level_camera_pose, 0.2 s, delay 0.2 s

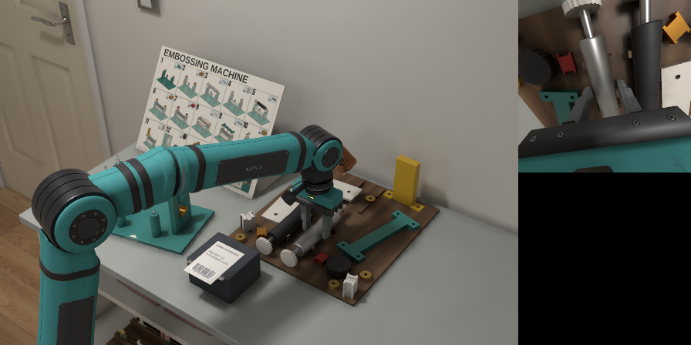R 99 1072 1278, 0 100 0, -79 0 62, 44. Base. Camera 1117, -2 58 81, 100 3 0
R525768569500600500421500562044 B500500500

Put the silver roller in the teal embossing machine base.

R525770569
